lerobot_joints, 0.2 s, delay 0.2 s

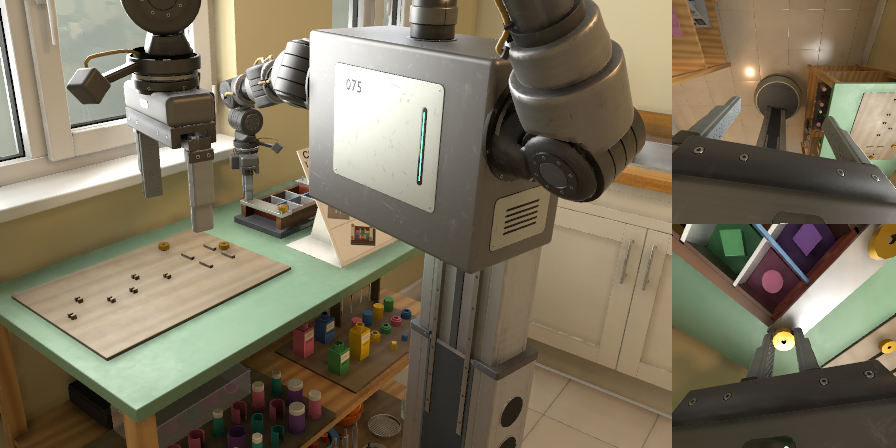R joints 112 119 -126 24 -74 10 20, -130 -824 84, 0 0 -100, 36 93 0, 26. L joints 150 -3 -135 104 -29 48 -160, 456 34 452, 0 0 -100, 0 -100 0, 110. Torso joints 872. Base. Camera 717 633 693, -58 -72 -38, -79 62 2
{"right_j1.pos": 112.3, "right_j2.pos": 119.2, "right_j3.pos": -125.8, "right_j4.pos": 24.0, "right_j5.pos": -73.6, "right_j6.pos": 10.2, "right_j7.pos": 20.5, "right_grip.pos": 24, "left_j1.pos": 150.0, "left_j2.pos": -3.0, "left_j3.pos": -134.6, "left_j4.pos": 103.8, "left_j5.pos": -29.2, "left_j6.pos": 48.5, "left_j7.pos": -160.5, "left_grip.pos": 100, "t1.pos": 872.2, "forward.pos": 0.0, "left.pos": 0.0, "turn_left.pos": 0.0}

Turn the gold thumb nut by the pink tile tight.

{"right_j1.pos": 113.5, "right_j2.pos": 119.3, "right_j3.pos": -124.5, "right_j4.pos": 22.5, "right_j5.pos": -74.4, "right_j6.pos": 8.3, "right_j7.pos": 72.1, "right_grip.pos": 17, "left_j1.pos": 150.0, "left_j2.pos": -3.0, "left_j3.pos": -134.5, "left_j4.pos": 104.0, "left_j5.pos": -29.2, "left_j6.pos": 48.3, "left_j7.pos": -160.4, "left_grip.pos": 100, "t1.pos": 873.5, "forward.pos": 0.0, "left.pos": 0.0, "turn_left.pos": 0.0}
